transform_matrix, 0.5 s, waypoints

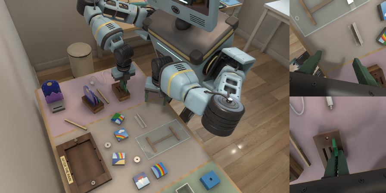R 339 -118 55, 0 0 -100, -99 16 0, 4. L 305 93 112, 1 1 -100, 66 -75 0, 76. Base. Camera 779 495 813, -47 -48 -74, -77 63 9
right matrix: -0.161 -0.987 0.000 0.339 -0.987 0.161 0.000 -0.118 0.000 0.000 -1.000 0.055; gripper: 0.004
left matrix: 0.753 0.657 0.008 0.305 0.657 -0.753 0.006 0.093 0.009 0.001 -1.000 0.112; gripper: 0.076
base: 0.000 0.000 0.000

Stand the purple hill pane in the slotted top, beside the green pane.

right matrix: -0.161 -0.987 0.000 0.339 -0.987 0.161 -0.001 -0.118 0.001 0.000 -1.000 0.056; gripper: 0.020
